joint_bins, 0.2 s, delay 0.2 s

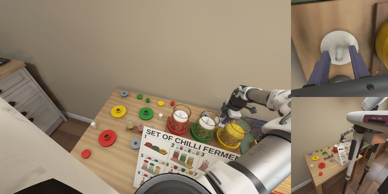R joints 35 110 -141 72 -47 52 -98, 840 -142 34, 1 0 -100, -94 -35 -1, 34. Torso joints 679. Base. Camera 239 41 671, 59 35 -73, 51 -86 0

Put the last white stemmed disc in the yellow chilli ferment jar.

128 128 128 128 128 128 128 0 128 128 128 128
